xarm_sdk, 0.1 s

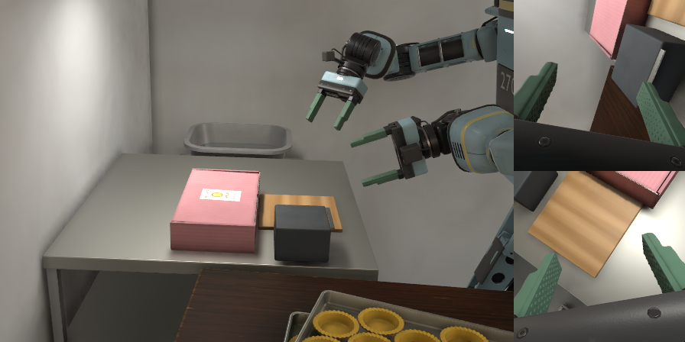R 512 -60 204, 44 43 -79, 70 -71 1, 80. L 454 200 188, 94 1 -35, -35 1 -94, 78. Base. Camera 647 1331 580, 2 -94 -35, -100 -3 3
right.set_servo_cartesian([511.9, -60.3, 203.6, 179.5, -38.3, 45.1])
right.set_gripper_position(616)
left.set_servo_cartesian([454.5, 199.9, 188.0, -110.7, 0.7, -89.7])
left.set_gripper_position(606)
base.move(0.0, 0.0, 0.0)

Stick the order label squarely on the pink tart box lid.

right.set_servo_cartesian([516.2, -60.6, 201.2, 179.8, -38.0, 45.0])
left.set_servo_cartesian([458.6, 199.4, 186.4, -111.0, 0.8, -89.7])
base.move(2.4, 0.0, 0.0)
